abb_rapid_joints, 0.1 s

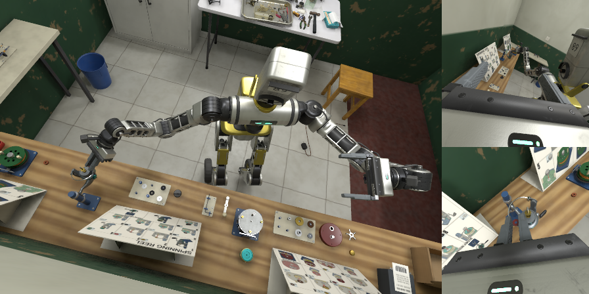R joints -6 44 70 103 -147 88 -1, 267 -723 230, 53 -58 -62, -74 -67 -1, 14. L joints 83 42 -26 81 -42 89 -21, 415 166 546, -11 -98 -15, -98 8 19, 110. Torso joints 361. Base. Camera 625 -291 1161, -44 11 -89, 4 99 11
T_ROB_R: MoveAbsJ [-5.6,43.7,69.7,103.2,-147.4,87.8,-1.1], vmax, fine, tool0;
T_ROB_R: g_MoveTo 13.9;
T_ROB_L: MoveAbsJ [82.7,42.2,-25.6,80.7,-42.2,89.0,-21.4], vmax, fine, tool0;
T_ROB_L: g_MoveTo 110.0;
Set_torso [360.8];
Set_base [0.0,0.0,0.0];

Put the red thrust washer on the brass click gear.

T_ROB_R: MoveAbsJ [-4.8,47.8,69.6,95.3,-147.8,84.2,-2.7], vmax, fine, tool0;
T_ROB_R: g_MoveTo 12.7;
Set_base [-0.2,0.0,0.0];
